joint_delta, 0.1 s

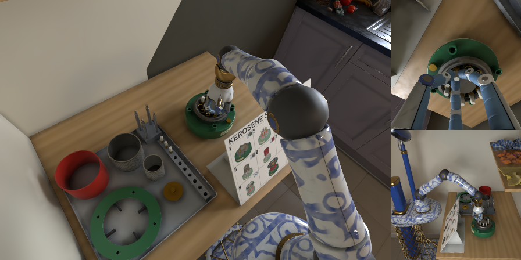R joints 4 45 -21 76 19 61 -38, 598 -153 969, 1 2 -100, 99 17 2, 7, tips 0 -10 146, 12 6 146, -9 5 146. Torso joints 571. Base. Camera 264 264 1636, 39 -37 -84, -62 -78 5

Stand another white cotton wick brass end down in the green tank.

R501504502502501493499493t500505497i492495496m508496496 B500500500
